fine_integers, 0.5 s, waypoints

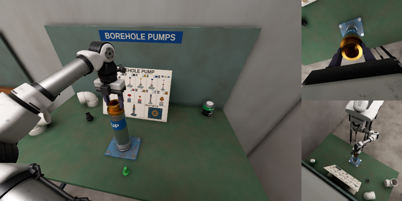R 651 205 328, 1 0 -100, -16 -99 0, 56. Base. Head 5 36. Camera 258 8 647, 80 7 -59, 9 -100 0
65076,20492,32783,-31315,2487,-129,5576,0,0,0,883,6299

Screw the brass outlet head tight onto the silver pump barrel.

64626,20337,32859,-25438,18368,-63,4695,-11,9,1,878,6298
